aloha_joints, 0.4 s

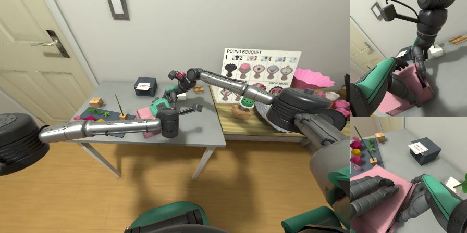R joints 80 39 -79 76 94 -56 19, 586 -94 60, -36 34 -87, 90 38 -23, 68, tips 17 -12 123, 15 99 125, 7 43 74, -10 40 66, -21 39 60. L joints 82 15 -96 106 15 -92 110, 513 -74 94, 37 -12 -92, -91 -22 -34, 96, tips 15 15 122, 21 -105 124, 4 -107 125, -12 -107 122, -28 -103 103. Torso joints 221. Base. Camera 146 -19 489, 64 -18 -75, -23 -97 3
[1.439, 0.259, -1.673, 1.848, 0.255, -1.600, 1.922, 1.00, 0.015, 0.015, 0.122, 0.021, -0.105, 0.124, 0.004, -0.107, 0.125, -0.012, -0.107, 0.122, -0.028, -0.103, 0.103, 1.392, 0.678, -1.387, 1.323, 1.643, -0.969, 0.326, 0.71, 0.017, -0.012, 0.123, 0.015, 0.099, 0.125, 0.007, 0.043, 0.074, -0.010, 0.040, 0.066, -0.021, 0.039, 0.060, 0.221, 0.000, 0.000, 0.000]

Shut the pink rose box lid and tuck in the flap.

[1.449, 0.264, -1.666, 1.821, 0.266, -1.570, 1.906, 0.90, 0.015, 0.007, 0.125, 0.021, -0.106, 0.124, 0.004, -0.107, 0.126, -0.012, -0.107, 0.122, -0.028, -0.104, 0.102, 1.378, 0.688, -1.391, 1.337, 1.633, -0.945, 0.322, 0.55, 0.010, -0.004, 0.124, 0.015, 0.087, 0.127, 0.007, 0.043, 0.074, -0.010, 0.040, 0.065, -0.021, 0.039, 0.059, 0.221, 0.000, 0.000, 0.000]
